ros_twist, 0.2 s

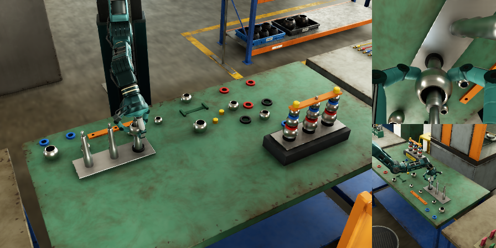R 616 19 917, 0 1 -100, -94 -33 -1, 47, tips 0 -32 143, 28 16 139, -28 16 139. Base. Camera 1724 20 1806, -78 13 -62, 16 99 0

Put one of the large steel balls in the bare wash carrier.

twist: {linear: {x: -0.004, y: 0.000, z: -0.075}, angular: {x: 0.00, y: 0.00, z: 0.00}}
gripper: {position: 0.034}
thumb: {thumb_x: 0.000, thumb_y: -0.040, thumb_z: 0.020}
index: {index_x: 0.045, index_y: 0.020, index_z: 0.021}
middle: {middle_x: -0.045, middle_y: 0.020, middle_z: 0.021}
cmd_vel: {linear: {x: 0.000, y: 0.000}, angular: {z: 0.00}}
